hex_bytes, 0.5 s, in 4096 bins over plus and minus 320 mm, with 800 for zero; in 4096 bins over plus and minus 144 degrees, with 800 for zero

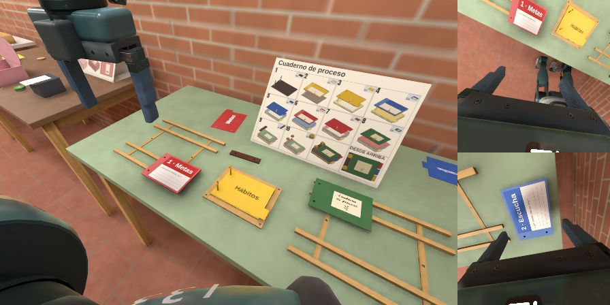R 514 383 21, 0 100 0, 84 0 -55, 110. L -169 146 273, 0 100 0, 94 0 -35, 110. Base. Head 21 41. Camera 467, 0 66 75, 100 0 0

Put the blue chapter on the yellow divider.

8217FA878835850800000800800800800800800000800800800800800
